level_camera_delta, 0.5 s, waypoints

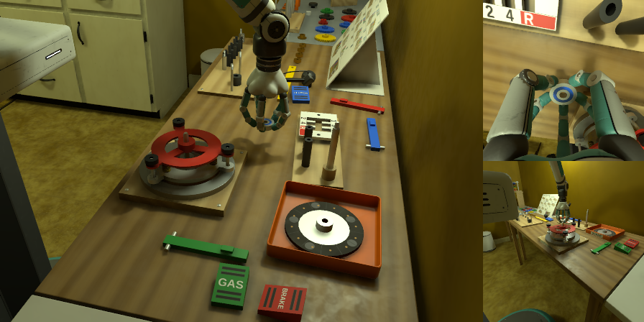R 74 540 969, 1 100 0, -80 1 -59, 40, tips 0 -28 145, 27 -9 145, 16 22 145, -16 23 146, -27 -9 146. Camera 613, 1 56 83, 100 -2 0

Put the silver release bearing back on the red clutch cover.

R447429459500500500485t500509496i488504494m492490494r508488493l512505495
